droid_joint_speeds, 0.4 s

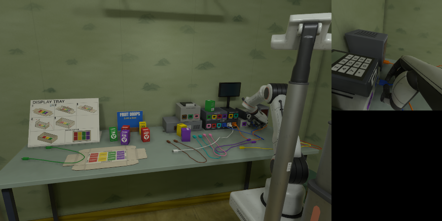R joints 18 33 83 -63 49 106, 760 -335 842, 45 -5 -89, -11 -99 0, 2, tips 23 49 155, 26 79 158, 9 64 89, -14 62 79, -32 60 72. Torso joints 344. Base. Camera -563 670 1391, 94 -21 -27, -21 -98 1

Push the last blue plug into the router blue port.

[0.00, 0.03, -0.08, 0.07, 0.04, -0.08, 1.00, 0.000, 0.000, 0.000, 0.000, 0.000, 0.000, 0.000, 0.000, 0.000, 0.000, 0.000, 0.000, 0.000, 0.000, 0.000, 0.000, 0.000, 0.000, 0.000]
